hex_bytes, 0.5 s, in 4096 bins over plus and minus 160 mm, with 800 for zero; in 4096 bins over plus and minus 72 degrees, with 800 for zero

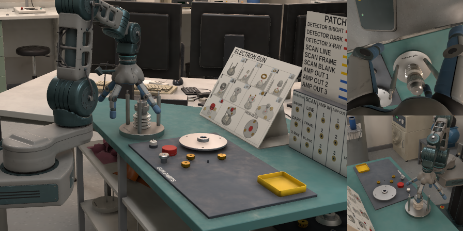R -146 523 1802, 1 100 0, 56 -1 83, 149, tips 0 -80 157, 124 0 138, 0 88 155, -124 0 138. Base. Camera 625, 0 29 96, 100 -2 0

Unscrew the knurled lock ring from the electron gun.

8A06D67FF80080080030C80080080080080080080079A811800800800800800800
